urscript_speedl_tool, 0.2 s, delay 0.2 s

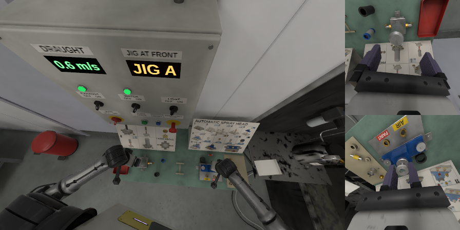R 275 820 13, 0 100 0, -94 0 35, 27. L -239 693 57, 0 100 0, -95 0 32, 94. Base. Camera 939, 0 90 44, 100 0 0

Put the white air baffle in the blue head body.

speedl(in_tool([-0.001, -0.001, 0.002, 0.00, 0.01, 0.00]), a=5) # right
rq_move(210) # right
speedl(in_tool([0.000, 0.000, 0.000, 0.00, 0.00, 0.00]), a=5) # left
rq_move(0) # left
set_base([0.000, 0.000, 0.00])
